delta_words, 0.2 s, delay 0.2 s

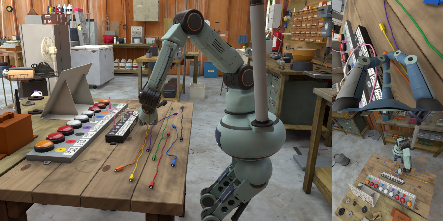R -87 424 1299, -11 66 74, 13 75 -65, 1, tips 0 -5 142, 10 2 144, -10 2 144. Base. Camera 464, 0 27 96, 100 -1 0

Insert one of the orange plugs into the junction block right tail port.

R right 20 up 52 away 37 tipnear 12 cw 13 tipright 7 open 24t500519487i468486473m531486474 B500500500
